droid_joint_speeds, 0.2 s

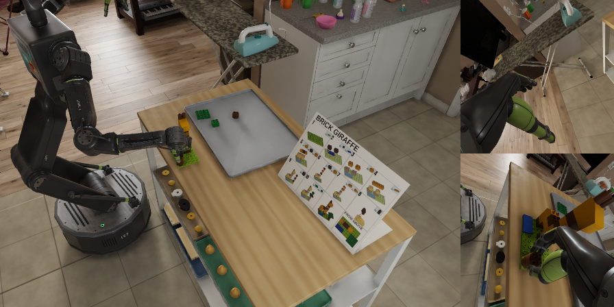R joints -35 51 49 84 95 -89 -82, 233 -563 49, 0 1 -100, 65 76 0, 24, tips 15 26 124, 24 64 125, 6 66 125, -10 43 56, -22 42 51. L joints 74 59 -42 122 69 -102 50, 444 258 335, 0 0 -100, -100 0 0, 96, tips 15 12 123, 21 -106 124, 4 -106 125, -13 -107 122, -28 -104 102. Torso joints 442. Base. Camera -293 -1510 1070, 47 56 -69, 76 -65 0

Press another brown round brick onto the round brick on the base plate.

[0.02, -0.02, -0.04, -0.05, -0.02, 0.04, -0.06, 0.91, 0.000, 0.000, 0.000, 0.000, 0.000, 0.000, 0.000, 0.000, 0.000, 0.000, 0.000, 0.000, 0.000, 0.000, 0.000, 0.00, -0.01, 0.00, 0.00, 0.00, 0.00, 0.00, 0.00, 0.000, 0.000, 0.000, 0.000, 0.000, 0.000, 0.000, 0.000, 0.000, 0.000, 0.000, 0.000, 0.000, 0.000, 0.000, 0.000, 0.000, 0.000, 0.00]
